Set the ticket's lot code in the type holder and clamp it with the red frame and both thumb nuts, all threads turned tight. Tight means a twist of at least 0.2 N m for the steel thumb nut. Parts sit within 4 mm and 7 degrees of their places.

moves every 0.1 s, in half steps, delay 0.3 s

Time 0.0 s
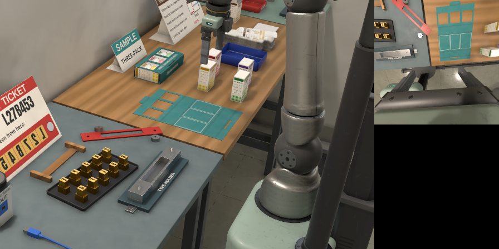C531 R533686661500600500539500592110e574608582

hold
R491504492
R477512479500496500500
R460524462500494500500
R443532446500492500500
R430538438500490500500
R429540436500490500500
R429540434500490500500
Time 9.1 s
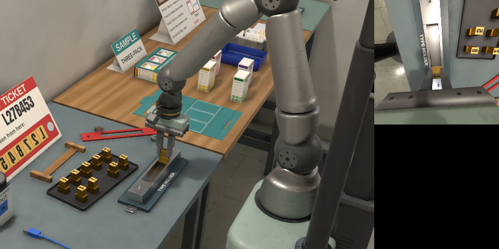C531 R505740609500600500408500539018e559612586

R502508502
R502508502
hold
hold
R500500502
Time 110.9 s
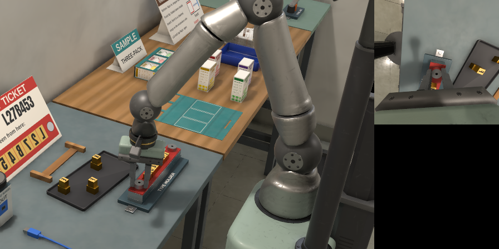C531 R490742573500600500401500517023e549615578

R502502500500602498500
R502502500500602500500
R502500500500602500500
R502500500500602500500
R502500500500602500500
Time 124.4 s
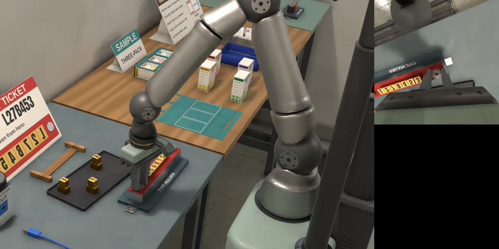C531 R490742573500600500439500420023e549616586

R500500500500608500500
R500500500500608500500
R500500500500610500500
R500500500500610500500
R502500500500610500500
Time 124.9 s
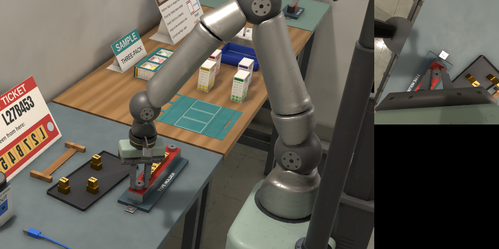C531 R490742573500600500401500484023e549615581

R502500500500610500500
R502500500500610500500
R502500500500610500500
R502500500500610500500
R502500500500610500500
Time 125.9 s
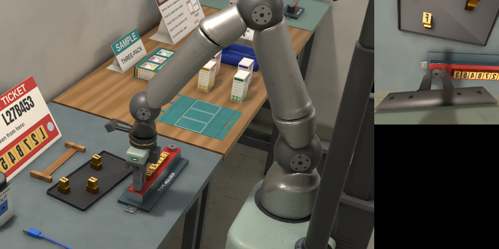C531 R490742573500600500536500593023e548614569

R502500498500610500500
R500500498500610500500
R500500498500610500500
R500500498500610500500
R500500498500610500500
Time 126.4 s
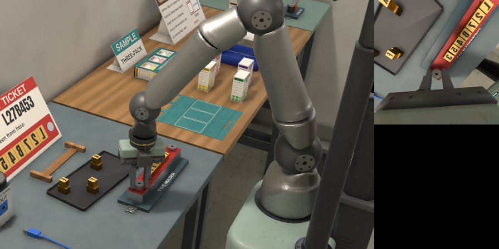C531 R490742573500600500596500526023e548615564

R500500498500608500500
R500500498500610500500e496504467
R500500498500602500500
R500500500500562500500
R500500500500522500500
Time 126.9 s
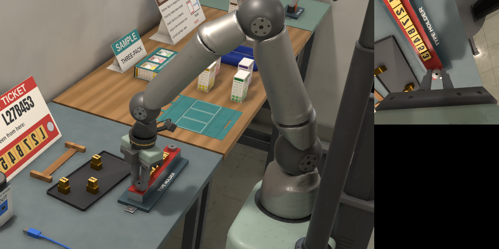C531 R490742573500600500564500423023e548615558

hold
hold
R500500500500500500510
hold
hold
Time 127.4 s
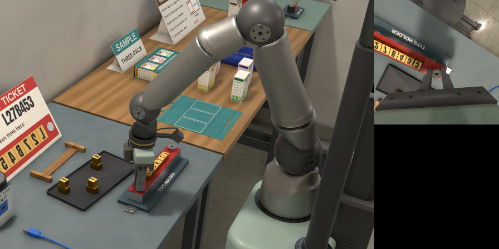C531 R490742573500600500519500402023e547616553

hold
R500500500500492500500
R500500500500454500500
R500500500500412500500
R500500500500394500500
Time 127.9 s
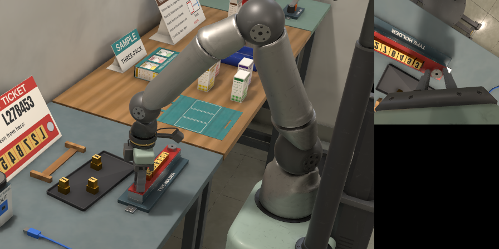C531 R490742573500600500520500402033e547616554

R500500500500390500500
R500500500500390500500
R500500500500390500500
R500500500500390500500
R500500500500392500500
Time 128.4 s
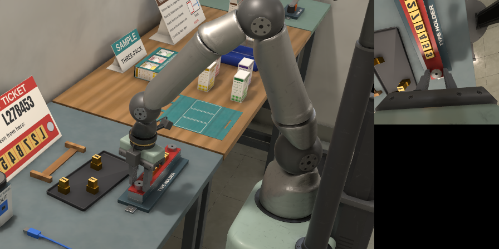C531 R490742573500600500587500451033e548615559

R500500500498392500500
R500500500498390500500
R500500500500390500500
R500500500500390500500
R500500500500390500500
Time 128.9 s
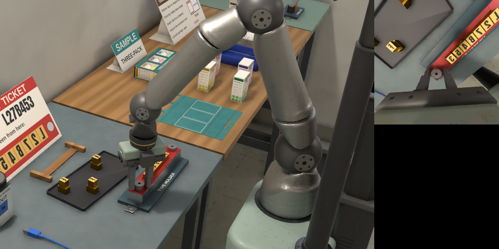C531 R490743573500600500586500551033e548614565

R500500500500390500500
R500500498500390500500
R500500500500392500500
R500500500500392500500
R500500500500390500500
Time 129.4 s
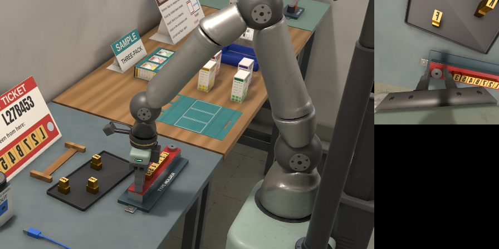C531 R490743573500600500499500600033e548614571

R500500500500390500500
R500500500500390500500
R500500500500390500500
R500500500500390500500
R500500500500390500500
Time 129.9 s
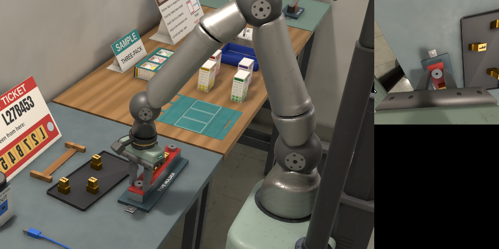C531 R490743573500600500413500549033e548615577

R500500500500392500500
R500500500500392500500
R500500500500398500500
R500500500500436500500
hold
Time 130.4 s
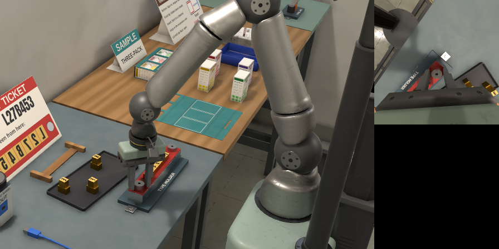C531 R490742573500600500414500450033e549615583

hold
R500500500500500500467
hold
hold
hold
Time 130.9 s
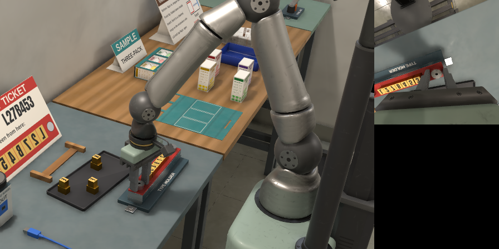C531 R490742573500600500439500421032e549616586

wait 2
R500500500500546500500
R500502500500594502500
R500502500500610502500
R500500500500608500500
R500500500500610500500
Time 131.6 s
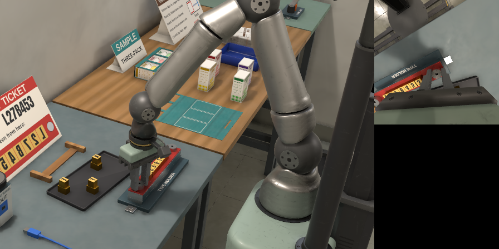C531 R490742573500600500422500437023e549616585

R500500500500610500500
R500500500500610500500
R500502500500610500500
R500500500500610500500
R502500500500610500500
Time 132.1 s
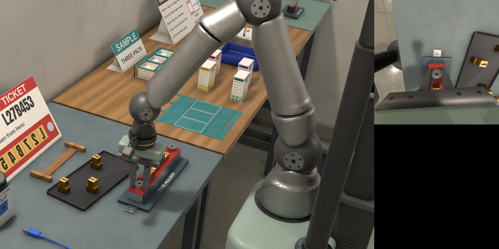C531 R490742573500600500407500536023e548615579

R502500500500610500500
R502500500500610500500
R502502500500610500500
R502502500500608500500
R502500498500608500500
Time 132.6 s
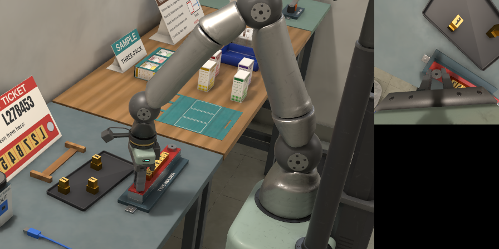C531 R490743573500600500485500599023e548615573

R502500498500610500500
R502500498500610500500
R500502498500610500500
R500502498500610500500
R500502498500610500500
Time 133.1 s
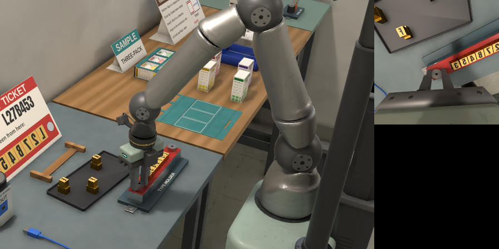C531 R490743573500600500577500563023e548614568

R500502498500610500500
R500500498500610500500
R500500498500610500500e498506467
R500502498500610500500
R500502498500608500500
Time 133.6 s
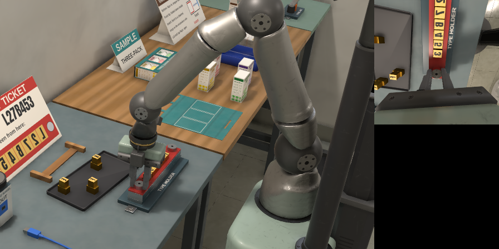C531 R490743573500600500593500465023e548615562

R498502498500602500500
R498500500500564500500
hold
hold
hold
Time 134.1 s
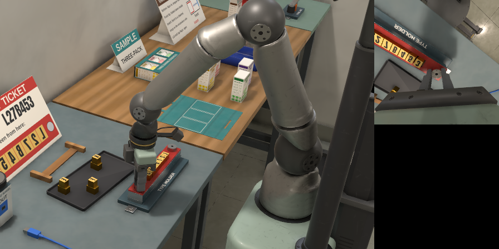C531 R490743573500600500523500403023e547616554

R498500500500500500510
hold
hold
hold
R502502500500474500500
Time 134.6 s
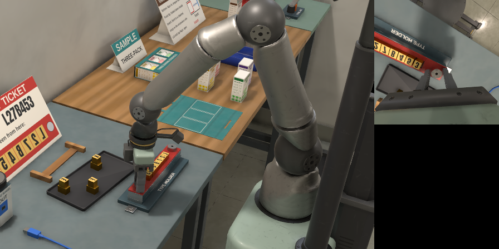C531 R490743573500600500518500402033e547616553

R502502500500430500500
R500500500500400500500
R498498500500390500500
R500498500500390500500
R500500500500390500500
R500502500500390500500
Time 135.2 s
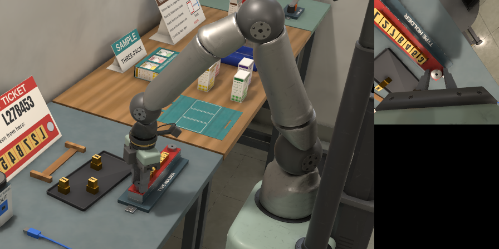C531 R490743573500600500559500420033e547616556

R500500500500390500500
R500500500500390500500
R500500500500390500500
R500500500500392500500
R500500500500392500500
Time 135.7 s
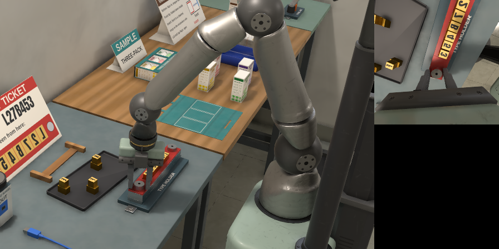C531 R490743573500600500600500501033e548615563

R500500500500390498500
R500500500500390498500
R500500500500390500500
R500500500500392500500
R500500500500392500500
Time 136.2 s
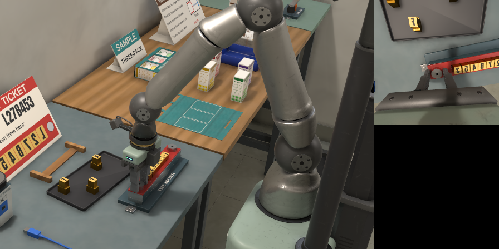C531 R490743573500600500540500592033e548615569

R500500500500390500500
R500500500500390500500
R500500500500390500500
R500500500500390500500
R500500500500390500500
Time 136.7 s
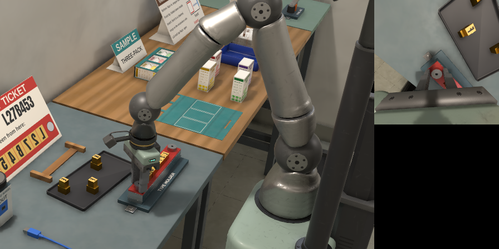C531 R490743573500600500440500580033e548615575

R500500500500392500500
R500500500500390500500
R500500500500390500500
R500500500500390500500
R500500500500416500500
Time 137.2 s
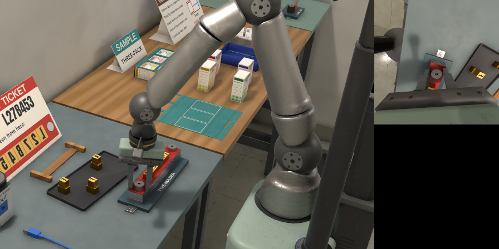C531 R490743573500600500401500489033e549615581

R500500500500460500500
R500500500
hold
R500500500500500500467
hold
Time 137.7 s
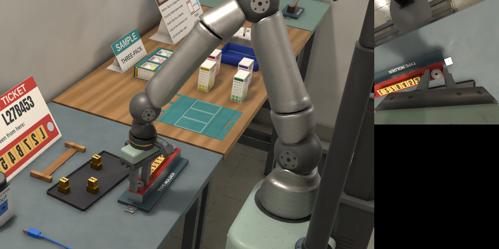C531 R490743573500600500439500421033e549616586

R500500500
hold
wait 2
R500500500500542500500
R500500500500582500500
R500500500500594500500
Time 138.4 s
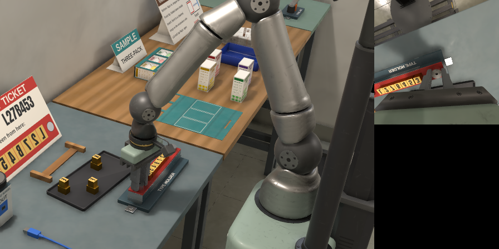C531 R490743573500600500440500420023e549616586

R500500500500596500500
R500500500500596500500
R500500500500596500500
R500500500500596500500
R500500500500596500500
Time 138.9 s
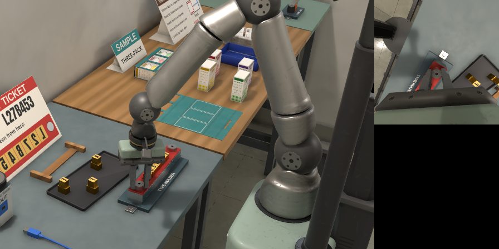C531 R490743573500600500403500475023e549615582

R500500500500594500500
R500500500500594500500
R500500500500596500500
R500500500500594500500
R500500500500582500500
